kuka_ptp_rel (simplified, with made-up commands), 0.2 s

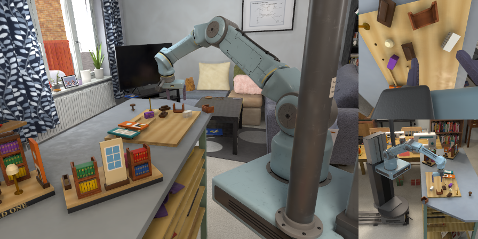R joints 7 55 22 62 -51 70 47, 748 7 116, 16 -15 -98, -73 -69 -2, 70. Torso joints 563. Camera -281 599 393, 80 -50 -32, -54 -84 -4

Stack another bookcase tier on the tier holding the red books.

PTP_REL {A1 0.23, A2 5.72, A3 -0.74, A4 -11.05, A5 -1.09, A6 4.02, A7 -9.54}
